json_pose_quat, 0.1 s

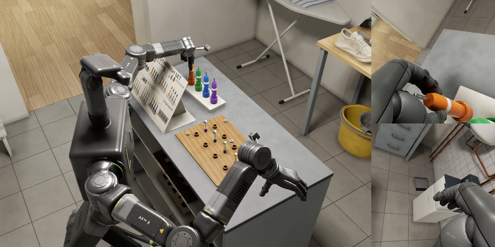R 559 -234 389, 0 0 -100, 100 0 0, 96, tips 15 -12 123, 21 106 124, 4 106 125, -13 107 122, -28 104 102. L 328 823 145, -1 -1 -100, -6 -100 2, 18, tips 16 -28 124, 24 -62 125, 9 -61 126, -10 -43 56, -22 -42 51. Base. Camera 255 -985 1398, 1 73 -68, 100 -4 -3
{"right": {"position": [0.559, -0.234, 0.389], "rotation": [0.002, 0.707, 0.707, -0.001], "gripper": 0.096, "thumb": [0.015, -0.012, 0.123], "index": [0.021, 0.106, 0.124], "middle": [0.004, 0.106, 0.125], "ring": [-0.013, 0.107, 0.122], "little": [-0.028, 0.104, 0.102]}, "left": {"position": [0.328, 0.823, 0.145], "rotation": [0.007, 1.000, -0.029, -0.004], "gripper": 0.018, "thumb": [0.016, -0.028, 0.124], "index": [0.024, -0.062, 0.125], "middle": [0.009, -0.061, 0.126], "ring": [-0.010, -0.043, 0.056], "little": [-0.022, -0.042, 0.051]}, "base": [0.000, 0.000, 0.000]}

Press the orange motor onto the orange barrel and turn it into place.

{"right": {"position": [0.559, -0.235, 0.389], "rotation": [0.001, 0.707, 0.707, 0.000]}, "left": {"position": [0.328, 0.822, 0.145], "rotation": [0.009, 0.999, 0.046, -0.003], "gripper": 0.003, "thumb": [0.020, -0.061, 0.110], "index": [0.021, -0.046, 0.119], "middle": [0.005, -0.042, 0.116], "ring": [-0.010, -0.042, 0.056], "little": [-0.021, -0.042, 0.051]}}
